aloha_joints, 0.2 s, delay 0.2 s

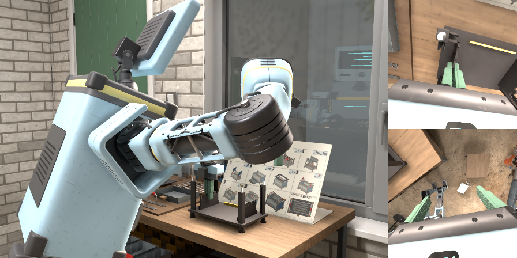R joints 147 75 -94 128 -64 108 -124, 329 -340 305, 1 0 -100, 0 -100 0, 110. L joints 110 34 -99 110 85 -81 -83, 441 125 72, 0 0 -100, 34 -94 0, 4. Torso joints 446. Base. Camera -263 -1110 482, 46 88 -11, 89 -46 0
[1.924, 0.590, -1.727, 1.926, 1.483, -1.421, -1.447, 0.03, 2.571, 1.309, -1.643, 2.227, -1.119, 1.876, -2.160, 1.00, 0.446, 0.000, 0.000, 0.000]

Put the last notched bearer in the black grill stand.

[1.920, 0.591, -1.726, 1.919, 1.492, -1.419, -1.456, 0.20, 2.572, 1.309, -1.642, 2.227, -1.118, 1.877, -2.159, 1.00, 0.446, 0.000, 0.000, 0.000]
